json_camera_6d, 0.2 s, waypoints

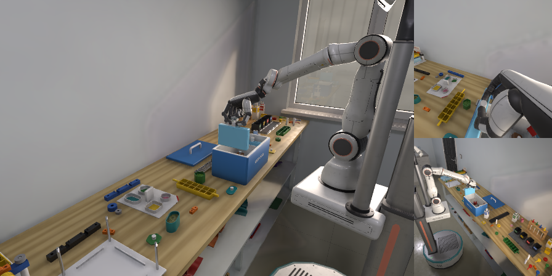R 127 -59 1242, -26 97 -5, -86 -21 46, 5, tips 25 47 155, 26 82 157, 9 64 89, -14 60 79, -31 60 72. Base. Camera 666, 2 -94 -35
{"arm": {"position": [0.127, -0.059, 1.242], "rotation": [-0.432, -0.157, -0.888, -0.865, -0.208, 0.457], "gripper": 0.005, "thumb": [0.025, 0.047, 0.155], "index": [0.026, 0.082, 0.157], "middle": [0.009, 0.064, 0.089], "ring": [-0.014, 0.060, 0.079], "little": [-0.031, 0.060, 0.072]}, "base": [0.000, 0.000, 0.000]}

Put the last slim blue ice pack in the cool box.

{"arm": {"position": [0.127, -0.054, 1.246], "rotation": [-0.418, -0.166, -0.893, -0.868, -0.216, 0.446], "gripper": 0.000, "thumb": [0.027, 0.065, 0.146], "index": [0.029, 0.065, 0.148], "middle": [0.009, 0.064, 0.089], "ring": [-0.014, 0.060, 0.079], "little": [-0.030, 0.059, 0.073]}, "base": [0.000, 0.000, 0.000]}
